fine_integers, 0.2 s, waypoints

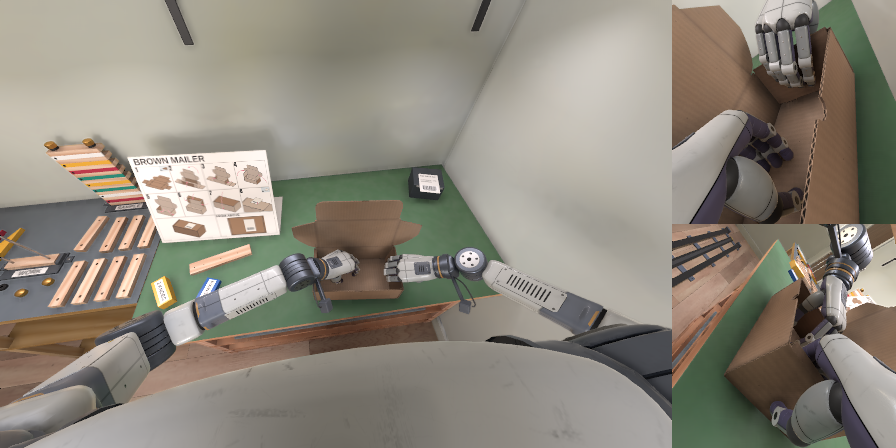R 366 -236 33, 33 24 -91, 3 96 26, 13, tips 14 35 121, 21 64 124, 4 63 124, -12 65 122, -27 67 109. L 395 -87 23, 8 -19 -98, -37 90 -21, 31, tips 15 -24 124, 21 -69 126, 4 -69 126, -12 -70 122, -28 -72 109. Base. Head -9 54. Camera 120 -11 704, 58 -9 -81, -15 -99 0
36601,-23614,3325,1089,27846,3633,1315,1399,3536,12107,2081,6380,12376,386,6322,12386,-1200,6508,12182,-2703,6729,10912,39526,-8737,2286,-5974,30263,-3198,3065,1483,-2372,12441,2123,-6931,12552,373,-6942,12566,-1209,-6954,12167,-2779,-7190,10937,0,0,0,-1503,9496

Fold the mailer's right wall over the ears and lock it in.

36603,-23836,2937,1032,27818,3995,0,1799,5390,11502,2036,5133,12025,435,5427,12129,-1300,6111,12183,-2703,6281,10911,39405,-8685,1495,-6000,30280,-3246,3288,1694,-2150,12533,2133,-6990,12534,376,-6937,12569,-1206,-6959,12163,-2780,-7229,10936,-3,10,1,-1490,9484
